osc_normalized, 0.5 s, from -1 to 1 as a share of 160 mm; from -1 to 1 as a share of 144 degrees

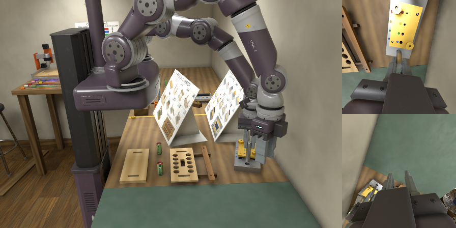R 452 -345 1078, 0 1 -100, -75 -66 -1, 32. L 490 -92 971, 0 0 -100, 96 -27 0, 17. Base. Camera 188 -994 1488, 0 92 -39, 100 -2 -3

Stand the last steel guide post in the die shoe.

[0.000, 0.000, 0.000, 0.000, 0.000, 0.000, 0.32, -0.016, -0.012, -0.077, -0.005, -0.001, 0.000, 0.84, 0.000, 0.000, 0.000]
